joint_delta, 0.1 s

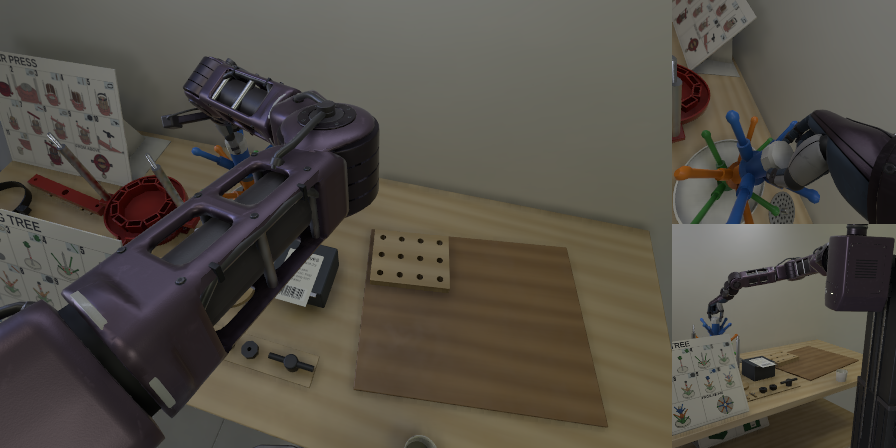R joints 36 76 -47 82 56 -50 44, 485 -513 266, -1 1 -100, 86 -51 -2, 20, tips 12 17 104, 13 63 105, 5 37 55, -8 33 50, -17 33 45. Torso joints 856. Base. Camera -45 -307 747, 44 -36 -83, -69 -72 -5

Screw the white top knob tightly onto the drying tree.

R527442513513357306781485t503514497i501486497m500500499r500501499l500500499 B500500500
